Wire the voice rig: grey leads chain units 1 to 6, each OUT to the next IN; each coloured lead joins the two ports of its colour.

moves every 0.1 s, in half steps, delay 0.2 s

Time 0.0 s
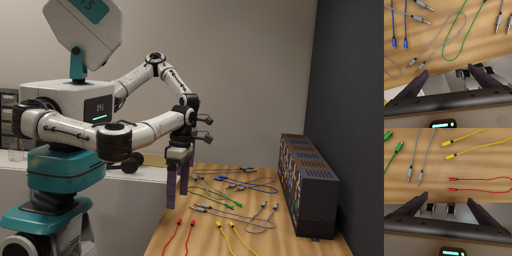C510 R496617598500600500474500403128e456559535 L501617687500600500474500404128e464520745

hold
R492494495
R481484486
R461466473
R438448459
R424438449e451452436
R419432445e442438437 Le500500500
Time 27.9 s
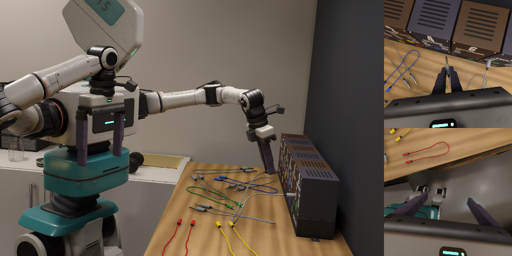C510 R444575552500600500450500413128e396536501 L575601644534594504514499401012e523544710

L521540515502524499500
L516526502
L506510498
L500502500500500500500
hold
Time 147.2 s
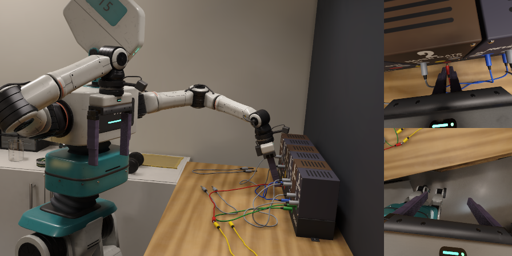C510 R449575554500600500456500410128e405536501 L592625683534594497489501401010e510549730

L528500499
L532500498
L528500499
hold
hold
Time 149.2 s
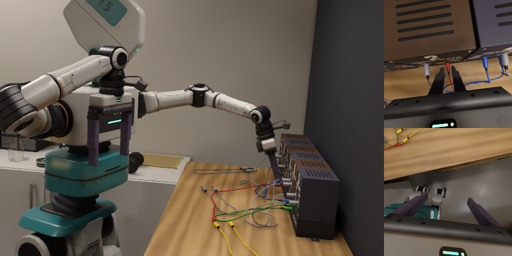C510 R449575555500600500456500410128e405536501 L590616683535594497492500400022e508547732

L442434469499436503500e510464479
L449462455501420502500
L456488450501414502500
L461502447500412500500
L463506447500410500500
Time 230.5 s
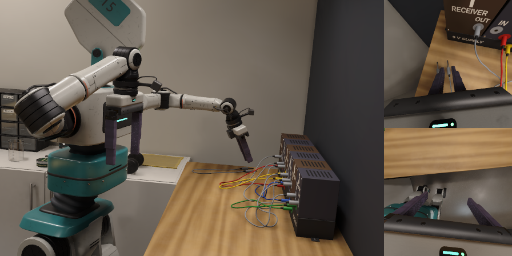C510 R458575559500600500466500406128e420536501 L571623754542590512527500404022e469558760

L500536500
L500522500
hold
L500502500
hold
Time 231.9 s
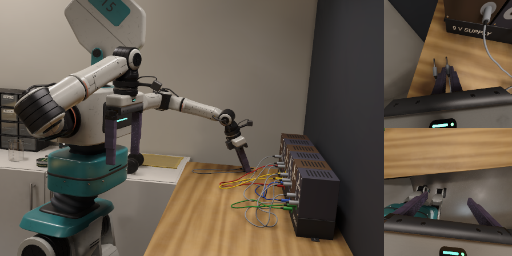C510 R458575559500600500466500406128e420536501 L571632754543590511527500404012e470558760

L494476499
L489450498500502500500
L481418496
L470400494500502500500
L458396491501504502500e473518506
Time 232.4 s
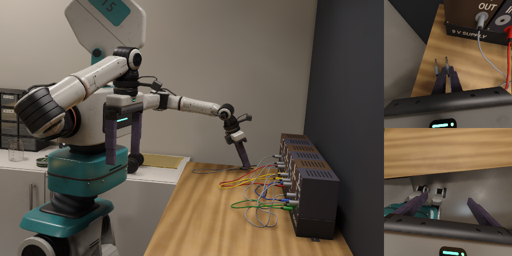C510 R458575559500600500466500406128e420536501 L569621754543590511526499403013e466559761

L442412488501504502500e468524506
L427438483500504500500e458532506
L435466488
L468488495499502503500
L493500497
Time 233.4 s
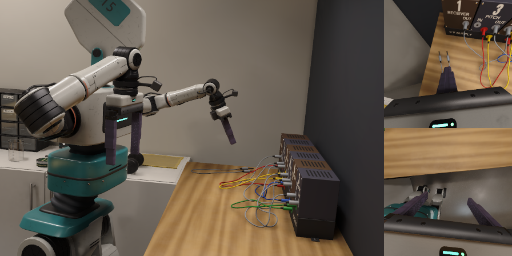C510 R458575559500600500466500406128e420536501 L552600750543590510522500402000e456566763

L553514508500496500500
L573522512500496500500
L568540513500496500500
L551552509
L527546504502498499500
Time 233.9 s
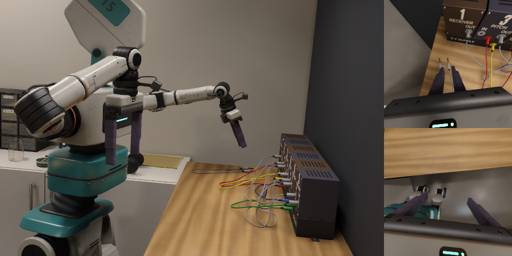C510 R458575559500600500466500406128e420536501 L567606753542590511525500403022e466559761

L508532502
L500516500
hold
hold
hold
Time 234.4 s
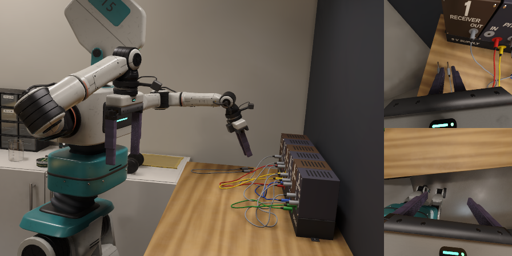C510 R458575559500600500466500406128e420536501 L570613753542590512526500403022e469558761

hold
L498514501
L498532501499500498500
L497550502
L497560502
L497560499
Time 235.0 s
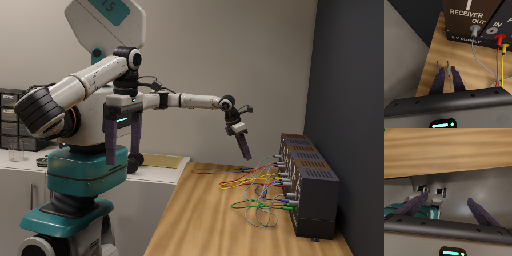C510 R458575559500600500466500406128e420536501 L570619754543590511526500403022e467559761

L499550498
L500536500
L500522500
hold
hold
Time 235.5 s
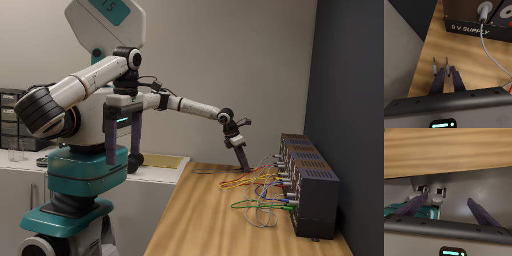C510 R458575559500600500466500406128e420536501 L569632753543590511526500403022e468558761

L501500502
hold
L500500500
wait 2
L500500500500500500478
hold
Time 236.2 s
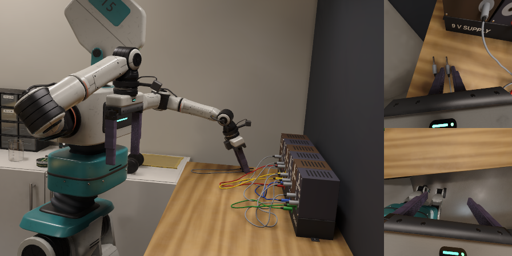C510 R458575559500600500466500406128e420536501 L570632754543590511526500403022e468558761

hold
hold
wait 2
L500496500
L502484496500502500500
L506466491500504500500
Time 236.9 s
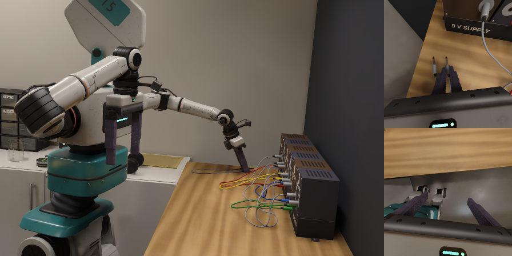C510 R458575559500600500466500406128e420536501 L569632754543590511526500403012e468558761

L511436483500508500500
L517408475500514500500
L524400463500518500500
L529406450501522502500
L537428428501528502500
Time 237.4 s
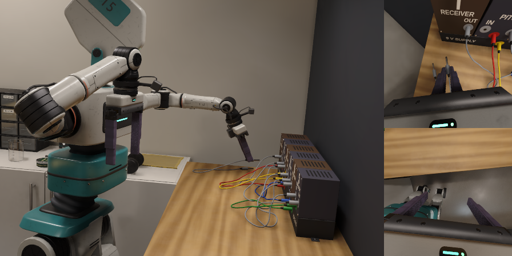C510 R458575559500600500466500406128e420536501 L573612748544590506516499401012e471557760

L543456412500530500500
Re500500500 L550494420499526498500e549468473
L551526438499520498500
L539534468499510498500
L521534489500504500500
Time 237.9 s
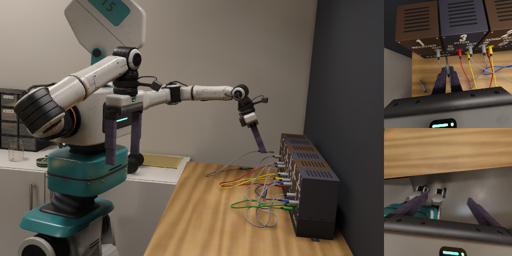C510 R458575559500600500466500406128e420536501 L585604728544590496491500400012e484549753

L509518499
hold
hold
hold
hold
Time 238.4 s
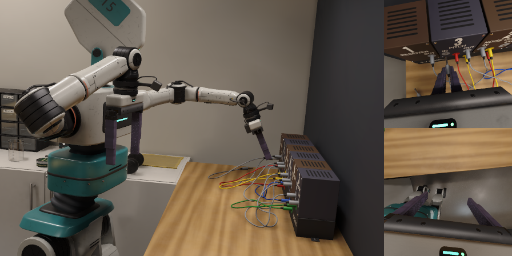C510 R458575559500600500466500406128e420536501 L588609726544590495490500401012e487549751

L507500500
L513500498501500502500
L515500497
L518500498501498502500
L523500499
L528500499500500500500
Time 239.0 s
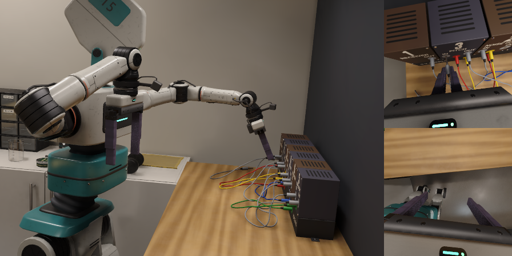C510 R458575559500600500466500406128e420536501 L591609726543590496490500400012e490548748

L532500498
L534498497
L537498498
L541498497
L531498499
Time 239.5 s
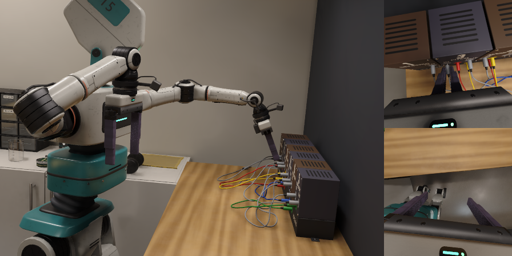C510 R458575559500600500466500406128e420536501 L598609725541591496490500401012e497546742

hold
hold
L512498500
L498498501
L496498501
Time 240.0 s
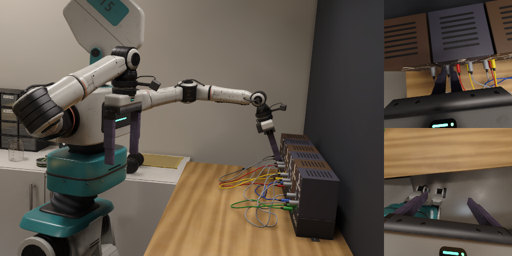C510 R458575559500600500466500406128e420536501 L598609725540592496490500401012e498546741

hold
hold
L497498499500500500510
hold
hold
hold
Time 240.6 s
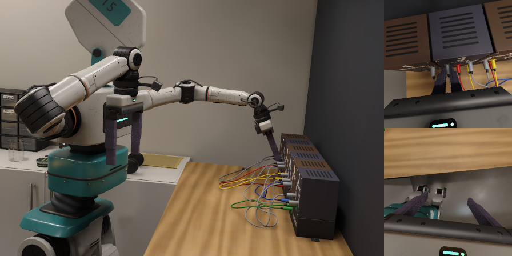C510 R458575559500600500466500406128e420536501 L598609725543590496490500401012e496547744

L498498501
L488488503
L473474506500496500500
L447458525498486501500
L429452549499472503500
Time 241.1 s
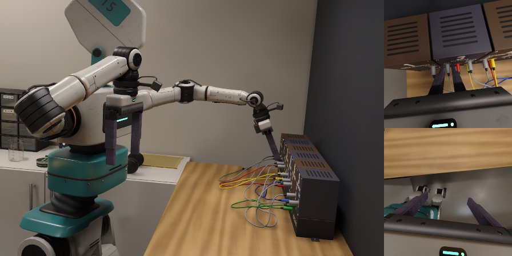C510 R458575559500600500466500406128e420536501 L596607726543590496490500400022e493546746

L431474581499454506500
L440500606498440508500
L447516616498434508500
L450522614498432508500
L457536599497436507500
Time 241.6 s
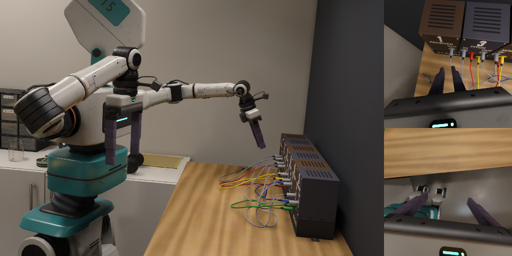C510 R458575559500600500466500406128e420536501 L579601746538592511530499404022e480551755

L465550578498444504500
L479550545499464503500
L494538516499484503500
L500520500
hold
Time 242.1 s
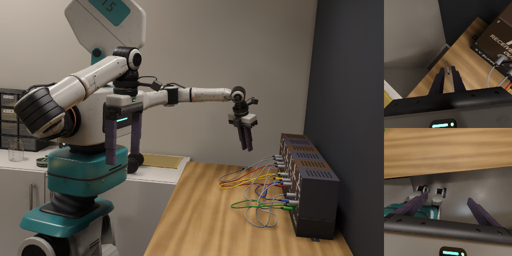C510 R458575559500600500466500406128e420536501 L570612766525594524571500429022e479553756

L500500500500500500500
L500500500
hold
hold
hold
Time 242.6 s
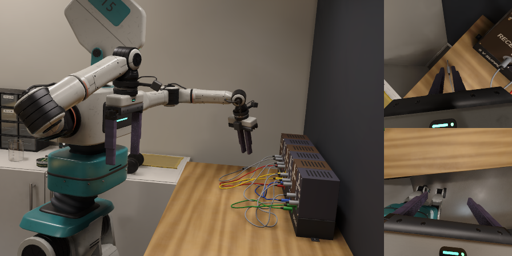C510 R458575559500600500466500406128e420536501 L570613766524594524571500430022e479553756

L500514500
L498532501
L498550501
L497560499
L497560499
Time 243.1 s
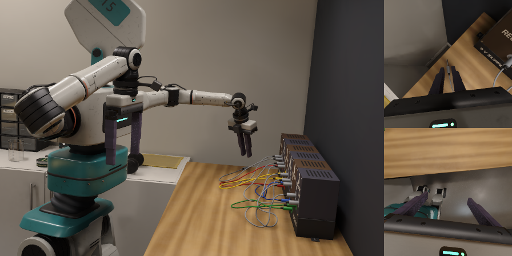C510 R458575559500600500466500406128e420536501 L570620766524594524571500430022e479554756

L498552501
L500534500
L500520500
L500510500
hold
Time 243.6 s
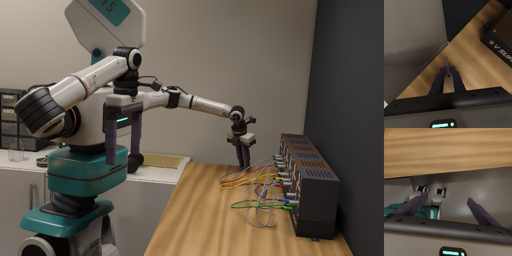C510 R458575559500600500466500406128e420536501 L570632766524594524571500430022e480555756

hold
hold
hold
L500500500500500500478
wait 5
L502490496
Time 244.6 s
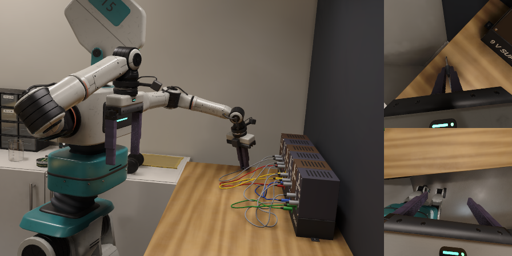C510 R458575559500600500466500406128e420536501 L570632766524594524571500430012e480555756

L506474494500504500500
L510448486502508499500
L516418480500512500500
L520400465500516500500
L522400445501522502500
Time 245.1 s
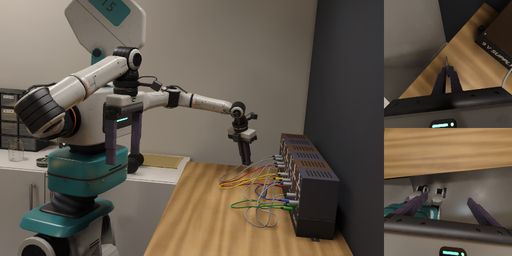C510 R458575559500600500466500406128e420536501 L572621763526594523567500426012e480554756

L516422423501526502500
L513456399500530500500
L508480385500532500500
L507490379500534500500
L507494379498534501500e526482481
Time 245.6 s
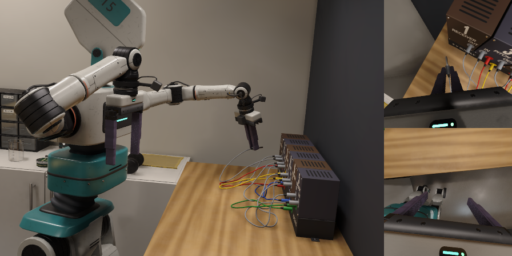C510 R458575559500600500466500406128e420536501 L576603740531594516546500411013e485550753

L507494379498532501500e530476476
L507494379500532500500
L506494377500534500500
L506494377498534501500
L507494379498532501500
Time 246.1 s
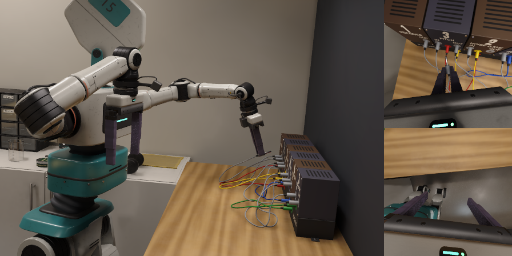C510 R458575559500600500466500406128e420536501 L577601706534594506516501401012e493545745

L512508390498530501500
L522528409497526499500
L527540439497516499500
L523536473
L514524493499502498500
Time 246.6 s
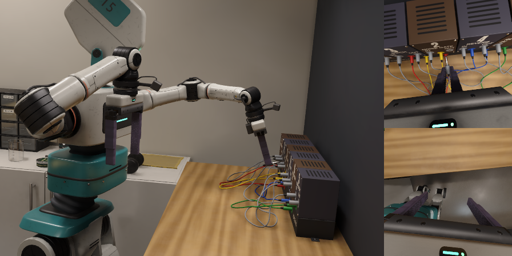C510 R458575559500600500466500406128e420536501 L581606679533594497491500400012e504544733

L506510501
hold
hold
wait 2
L507500500501500502500
L516502499501500504500
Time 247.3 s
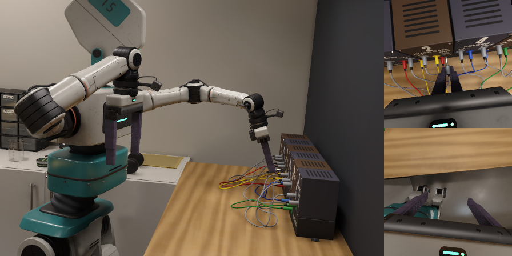C510 R458575559500600500466500406128e420536501 L583609678534594496490500401012e505545732

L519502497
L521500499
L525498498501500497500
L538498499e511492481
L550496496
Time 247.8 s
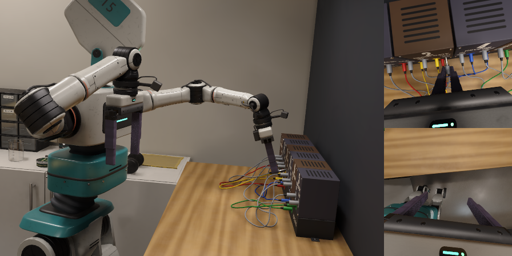C510 R458575559500600500466500406128e420536501 L586610678530595497490500401012e508545728

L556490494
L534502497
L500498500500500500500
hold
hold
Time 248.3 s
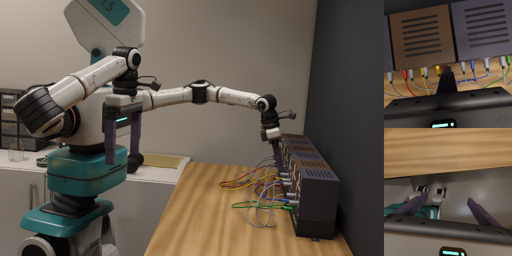C510 R457575559500600500466500406128e420536501 L593609677530595497490500401000e511544723

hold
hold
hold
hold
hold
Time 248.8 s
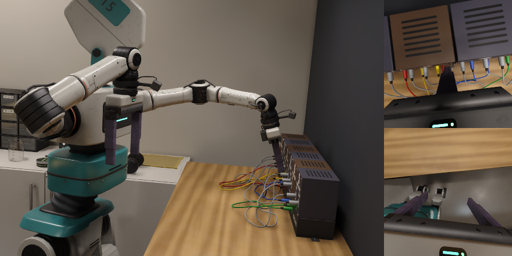C510 R458575559500600500466500406128e420536501 L592610677530595497490500401000e511544723

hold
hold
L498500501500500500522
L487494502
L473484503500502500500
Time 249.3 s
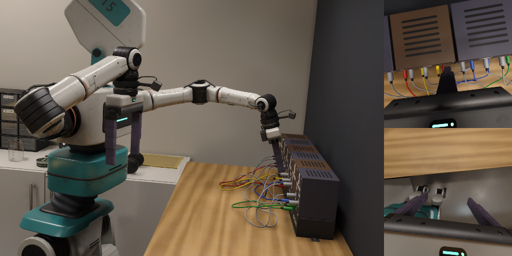C510 R458575559500600500466500406128e420536501 L592610677530595497490500401000e511544724

L452474514499510506500
L433468525502520513500
L424474537504530521500
L422484546507540526500
L424500547507542526500
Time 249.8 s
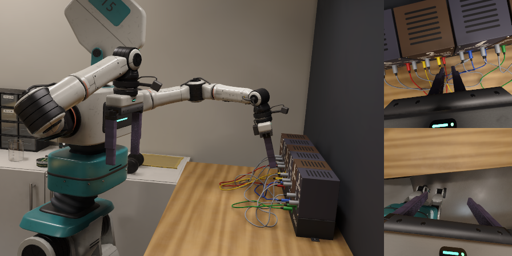C510 R458575559500600500466500406128e420536501 L580604681524597495479500402022e504542733

L432510542507536522500
L451512532506526513500
L470508520504516507500
L485504510
L497502502501502502500
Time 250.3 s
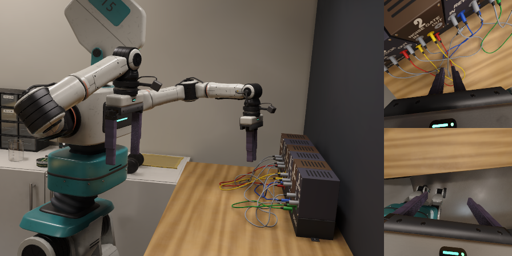C510 R458575559500600500466500406128e420536501 L563604693506600497450500414022e499544740

L500500500
hold
hold
L500508500e498496501
L500520500500498500500e500498500
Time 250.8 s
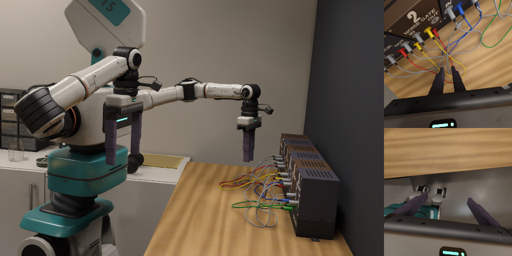C510 R458575559500600500466500406128e420536501 L562605693505600497448500415022e499544740

L500536500498496501500
L499550503498496501500
L499554503500494500500
L499550503
L500536500500496500500
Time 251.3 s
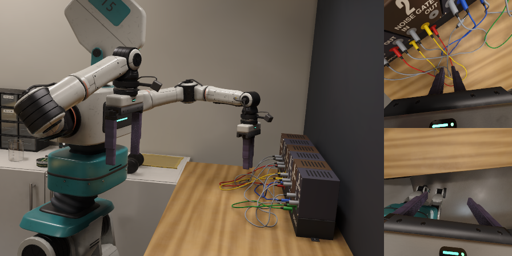C510 R458575559500600500466500406128e420536501 L562615693504600497451500413022e499547741

L500522500
L500510500
hold
hold
hold
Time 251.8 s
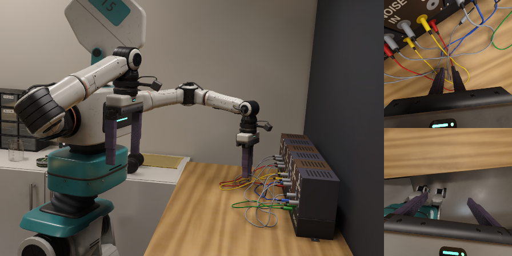C510 R458575559500600500466500406128e420536501 L562621694504600497453500412022e499548741

hold
L500500500500500500478
hold
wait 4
L502494499
L503488498502498499500
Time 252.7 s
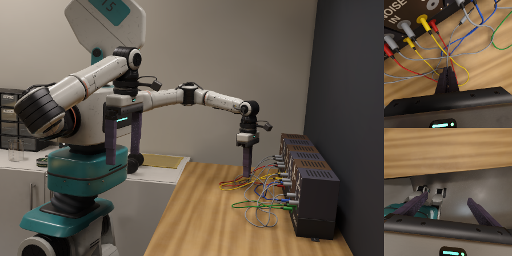C510 R458575559500600500466500406128e420536501 L562621694504600497453500412003e499548741

L507474493501494497500
L511460488499490496500
L513450487497486495500
L515446483496486493500
L516446480497486492500
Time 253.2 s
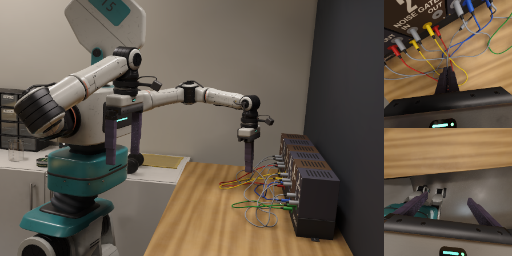C510 R458575559500600500466500406128e420536501 L564612691508600497459500409003e500546740

L515448479497486492500e505476490
L514446477497488492500
L514446477496488491500
L514448477498486489500
L512446478498486489500
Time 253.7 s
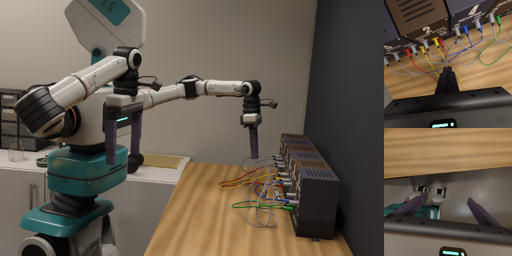C510 R458575559500600500466500406128e420536501 L568597685516599495471500404003e501541737

L510444479498488489500
L510444482497488488500
L510444482497488488500
L508444483498490489500
L506444487501490490500
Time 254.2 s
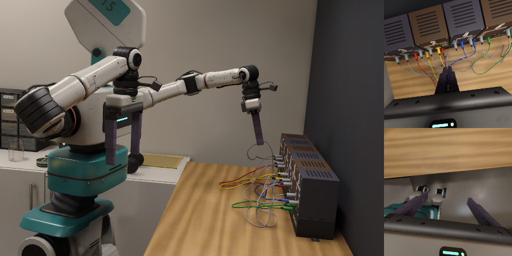C510 R458575559500600500466500406128e420536501 L571582680527596495483500401003e501536735

L505442492499488491500e498472489
L503442498498488494500
L501446502501488497500
L501458502502490499500
L501472502500492500500
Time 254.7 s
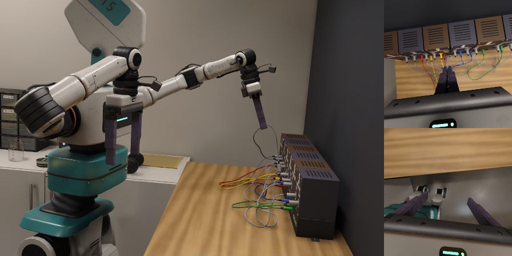C510 R458575559500600500466500406128e420536501 L572566678534594498494500400003e502529731

L501484502
hold
hold
hold
hold
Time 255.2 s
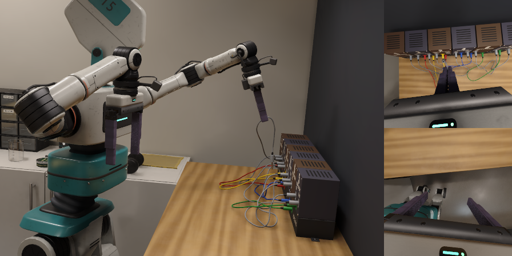C510 R458575559500600500466500406128e420536501 L572562678534594499498500400003e502527729

hold
hold
hold
hold
hold
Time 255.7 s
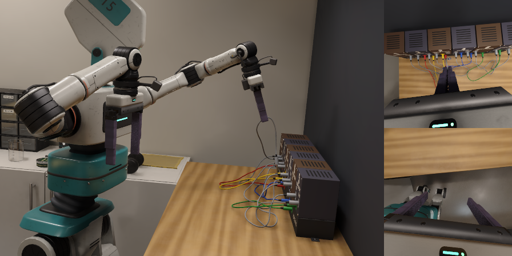C510 R458575559500600500466500406128e420536501 L572562678534594499498500400003e502527729

hold
hold
hold
hold
hold
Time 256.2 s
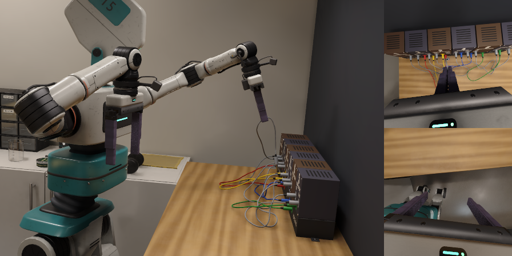C510 R458575559500600500466500406128e420536501 L572562678534594499498500400003e502527729

hold
hold
hold
hold
hold
